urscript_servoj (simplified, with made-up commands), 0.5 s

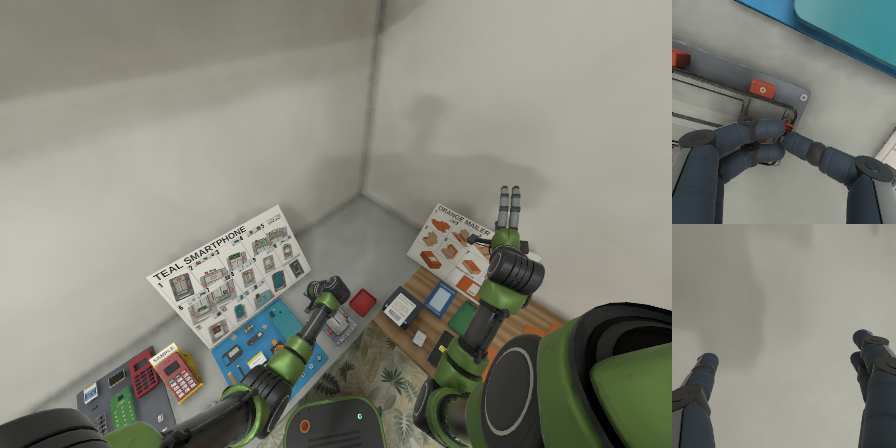R joints 41 0 138 1 -75 -19, 501 -539 1273, 87 -46 19, -3 34 94, 126, tips 0 -75 146, 12 74 147, -12 74 147. L joints -37 14 68 -46 -84 -86, 511 14 794, 6 8 -99, 62 78 10, 0, tips 0 8 129, 12 -8 131, -12 -6 130. Torso joints 701. Base. Camera 112 -13 1707, 67 -9 -73, -13 -99 0
right: servoj([0.7082, -0.0052, 2.4150, 0.0119, -1.3087, -0.3306])
right: rq_move(0)
right: set_thumb([0.000, -0.075, 0.146])
right: set_index([0.012, 0.074, 0.147])
right: set_middle([-0.012, 0.074, 0.147])
left: servoj([-0.6446, 0.2516, 1.1953, -0.8081, -1.4671, -1.5010])
left: rq_move(255)
left: set_thumb([0.000, 0.008, 0.129])
left: set_index([0.012, -0.008, 0.131])
left: set_middle([-0.012, -0.006, 0.130])
set_torso([0.701])
set_base([0.000, 0.000, 0.0000])

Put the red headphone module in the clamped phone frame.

left: servoj([-0.6419, 0.2674, 1.1433, -0.8106, -1.4478, -1.4721])
left: set_thumb([0.000, 0.007, 0.129])
left: set_index([0.012, -0.005, 0.129])
set_base([0.000, 0.000, 0.0002])
